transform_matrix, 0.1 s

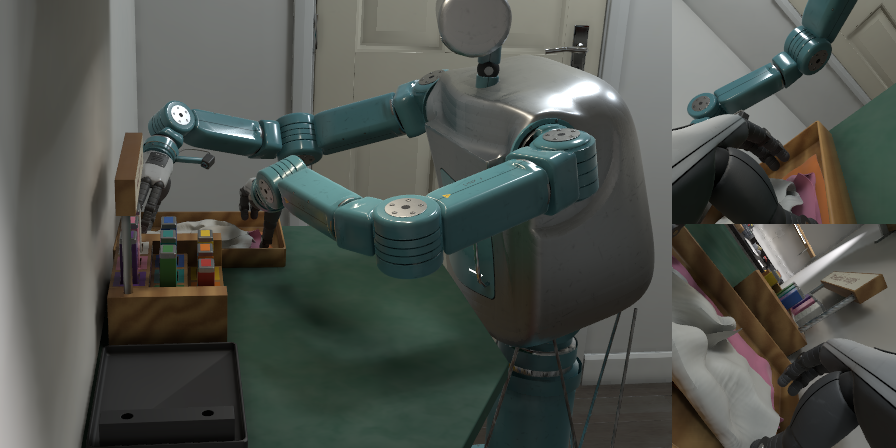R 710 -159 833, 30 25 -92, 25 91 33, 62, tips 15 8 125, 21 85 125, 4 85 125. L 520 -97 839, 4 -40 -91, -9 91 -41, 66, tips 15 -6 124, 21 -87 126, 4 -87 125. Base. Camera 883 1522 1416, -28 -90 -32, -96 29 4
right matrix: -0.921 0.248 0.302 0.710 0.327 0.912 0.249 -0.159 -0.214 0.328 -0.920 0.833; gripper: 0.062; thumb: 0.015 0.008 0.125; index: 0.021 0.085 0.125; middle: 0.004 0.085 0.125
left matrix: -0.995 -0.090 0.041 0.520 -0.098 0.910 -0.403 -0.097 -0.001 -0.405 -0.914 0.839; gripper: 0.066; thumb: 0.015 -0.006 0.124; index: 0.021 -0.087 0.126; middle: 0.004 -0.087 0.125
base: 0.000 0.000 0.000

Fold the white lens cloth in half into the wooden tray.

right matrix: -0.920 0.247 0.303 0.710 0.327 0.911 0.251 -0.158 -0.213 0.330 -0.919 0.832; thumb: 0.015 0.007 0.124
left matrix: -0.995 -0.089 0.040 0.519 -0.098 0.910 -0.403 -0.096 -0.001 -0.405 -0.914 0.839; index: 0.021 -0.088 0.126; middle: 0.004 -0.088 0.125
